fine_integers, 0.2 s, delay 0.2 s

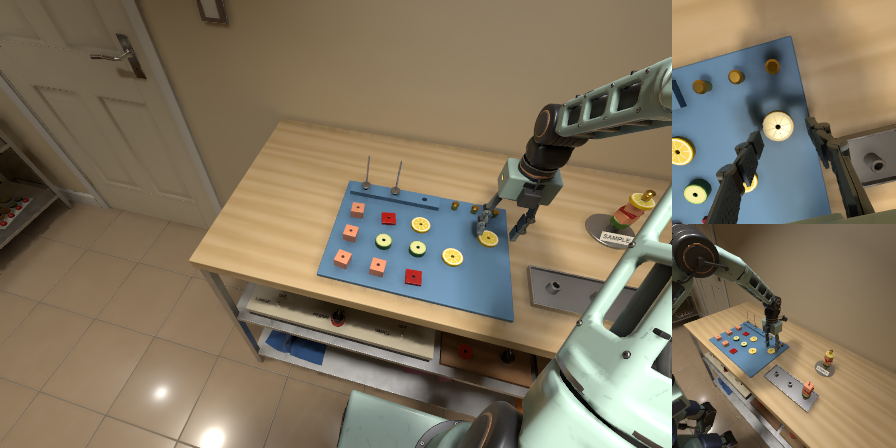R 546 -77 62, 0 -1 -100, 3 -100 1, 62. Base. Camera -7 157 659, 60 18 -78, 28 -96 0
54601,-7733,6186,31340,435,-6,6185,0,0,0

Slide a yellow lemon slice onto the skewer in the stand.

54883,-6921,5986,31447,436,89,6185,-14,-9,0
